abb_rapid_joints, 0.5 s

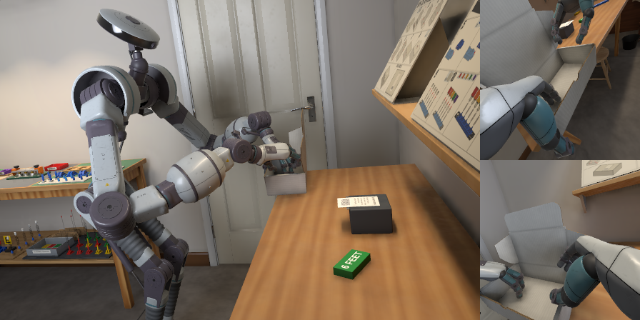R joints 47 43 -32 119 49 -41 49, 671 -57 117, 8 72 -69, 97 11 23, 55, tips 21 21 153, 30 96 154, 6 97 155. L joints 43 39 -24 121 47 -79 7, 605 156 27, -8 -3 -100, -81 58 5, 100, tips 21 2 153, 30 -118 155, 6 -119 154. Torso joints 449. Base. Camera 872 -1488 495, -24 94 -23, 97 22 -13
T_ROB_R: MoveAbsJ [46.6,43.4,-32.4,119.3,49.2,-41.2,49.5], vmax, fine, tool0;
T_ROB_R: g_MoveTo 55.4;
T_ROB_R: Set_thumb [20.8,20.6,153.1];
T_ROB_R: Set_index [30.1,96.3,154.5];
T_ROB_R: Set_middle [5.7,96.6,154.6];
T_ROB_L: MoveAbsJ [43.4,38.8,-24.3,121.2,47.1,-79.4,7.1], vmax, fine, tool0;
T_ROB_L: g_MoveTo 99.6;
T_ROB_L: Set_thumb [20.9,1.5,152.9];
T_ROB_L: Set_index [30.1,-117.6,154.5];
T_ROB_L: Set_middle [5.8,-119.3,153.9];
Set_torso [448.6];
Set_base [0.0,0.0,0.0];

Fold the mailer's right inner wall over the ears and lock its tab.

T_ROB_R: MoveAbsJ [43.0,44.2,-33.2,114.8,58.7,-28.1,42.7], vmax, fine, tool0;
T_ROB_R: g_MoveTo 55.7;
T_ROB_R: Set_thumb [20.9,20.2,153.2];
T_ROB_R: Set_index [30.4,96.1,154.5];
T_ROB_R: Set_middle [5.7,96.9,154.6];
T_ROB_L: MoveAbsJ [44.3,38.3,-25.3,119.3,47.5,-81.8,7.8], vmax, fine, tool0;
T_ROB_L: g_MoveTo 97.2;
T_ROB_L: Set_thumb [21.0,1.2,152.9];
T_ROB_L: Set_index [30.1,-117.5,154.5];
T_ROB_L: Set_middle [3.8,-113.1,156.3];
